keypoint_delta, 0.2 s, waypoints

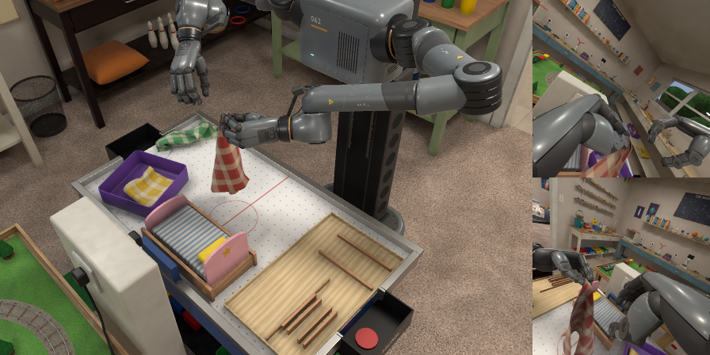R -198 705 1050, 22 94 -25, -40 -14 -91, 31, tips 17 23 123, 26 70 125, 6 70 125, -15 70 121. L -125 717 961, -72 16 68, 69 4 72, 0, tips 15 -38 124, 24 -49 125, 6 -49 126, -13 -48 121. Base. Camera 1070, -3 69 72, 100 4 0

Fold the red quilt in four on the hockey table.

R485512513524493501520494493t500499500i500500500m500501500r500500500 L495487488524512517521512521t505473489i499515493m500509495r500499500 B500500500
